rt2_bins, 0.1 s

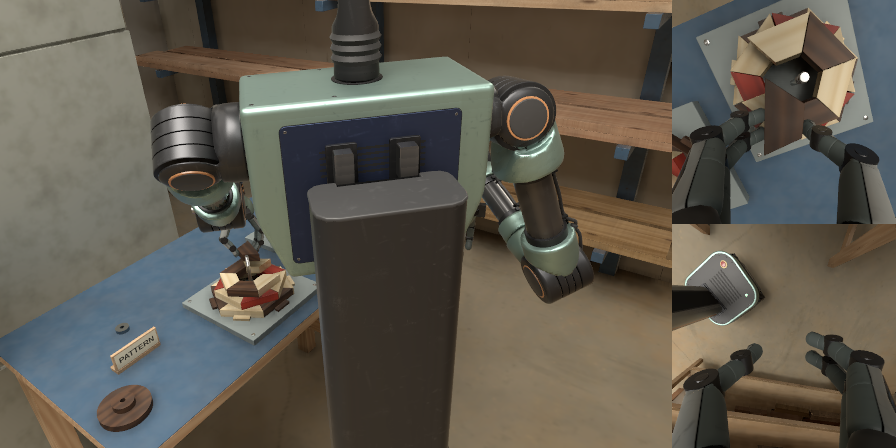R 362 -300 182, 0 0 -100, 86 -51 0, 48, tips 0 -33 146, 12 32 147, -12 32 147. L 587 222 130, -17 -6 -98, -35 94 1, 36, tips 0 26 145, 12 -27 147, -12 -26 147. Base. Camera -639 132 883, 86 -11 -50, -16 -99 -6

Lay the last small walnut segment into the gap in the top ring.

0 128 128 128 128 128 128 158 128 128 128 128 128 128 128 128 128 121 115 124 128 129 122 213 128 128 128 128 128 128 128 128 128 128 128 128
